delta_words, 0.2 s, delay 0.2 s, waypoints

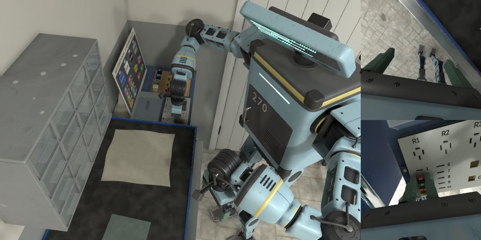R 32 1061 1001, 1 100 0, 11 0 99, 18. L 149 847 434, 0 100 0, -41 0 91, 110. Base. Camera 1098, 3 73 68, 100 -5 0

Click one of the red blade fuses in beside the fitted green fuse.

R down 8 tipaway 0 close 18 L right 0 B500500500
